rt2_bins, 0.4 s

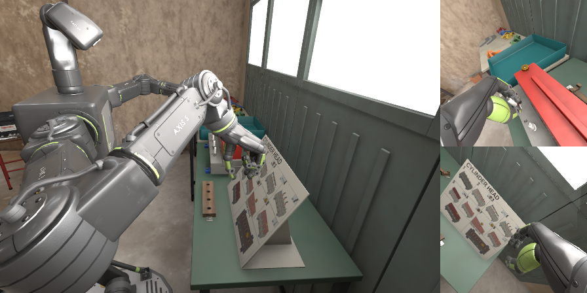R 412 -325 1136, -1 0 -100, 100 1 -1, 25, tips 15 27 124, 24 67 126, 6 67 125, -10 40 66, -21 39 60. L 590 445 1009, 25 -7 -96, -36 -93 -3, 7, tips 16 -35 124, 24 -56 125, 6 -59 126, -10 -42 56, -22 -42 51. Base. Camera 204 -732 1403, 32 86 -40, 94 -34 3

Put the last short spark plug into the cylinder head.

0 128 128 128 128 128 128 189 128 128 128 128 128 128 128 128 128 128 128 128 128 128 128 140 164 84 128 129 146 255 128 128 128 128 128 128 128 128 128 128 128 128 128 128 128 128 128 128
